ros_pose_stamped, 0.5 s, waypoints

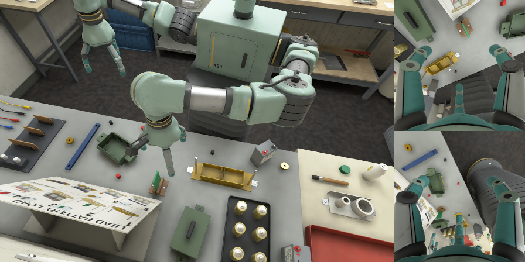R 305 -381 303, 1 1 -100, -69 72 0, 119, tips 0 -70 149, 58 33 150, -58 33 150. L 511 -62 238, -1 0 -100, 15 -99 0, 119, tips 0 70 149, 57 -33 150, -57 -33 150. Base. Camera 762 124 776, -54 -20 -82, -38 92 2
right_pose: {position: {x: 0.3055, y: -0.3812, z: 0.3026}, orientation: {x: -0.375, y: 0.927, z: 0.002, w: 0.003}}
right_gripper: {position: 0.1194}
right_thumb: {thumb_x: 0.0000, thumb_y: -0.0701, thumb_z: 0.1493}
right_index: {index_x: 0.0576, index_y: 0.0332, index_z: 0.1505}
right_middle: {middle_x: -0.0576, middle_y: 0.0332, middle_z: 0.1505}
left_pose: {position: {x: 0.5114, y: -0.0619, z: 0.2382}, orientation: {x: -0.997, y: -0.073, z: 0.003, w: 0.002}}
left_gripper: {position: 0.1188}
left_thumb: {thumb_x: 0.0000, thumb_y: 0.0700, thumb_z: 0.1492}
left_index: {index_x: 0.0572, index_y: -0.0331, index_z: 0.1503}
left_middle: {middle_x: -0.0572, middle_y: -0.0331, middle_z: 0.1503}
base: {forward: 0.0000, left: 0.0000, turn_left: 0.000}

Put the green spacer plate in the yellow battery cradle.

right_pose: {position: {x: 0.2901, y: -0.3870, z: 0.2977}, orientation: {x: -0.380, y: 0.925, z: 0.000, w: 0.001}}
right_gripper: {position: 0.1202}
right_thumb: {thumb_x: 0.0000, thumb_y: -0.0660, thumb_z: 0.1466}
right_index: {index_x: 0.0590, index_y: 0.0341, index_z: 0.1469}
right_middle: {middle_x: -0.0589, middle_y: 0.0341, middle_z: 0.1469}
left_pose: {position: {x: 0.5476, y: -0.0962, z: 0.1423}, orientation: {x: -0.993, y: -0.115, z: 0.001, w: 0.002}}
left_gripper: {position: 0.1189}
left_thumb: {thumb_x: 0.0000, thumb_y: 0.0649, thumb_z: 0.1465}
left_index: {index_x: 0.0578, index_y: -0.0337, index_z: 0.1469}
left_middle: {middle_x: -0.0578, middle_y: -0.0337, middle_z: 0.1469}
base: {forward: 0.0000, left: 0.0001, turn_left: 0.000}
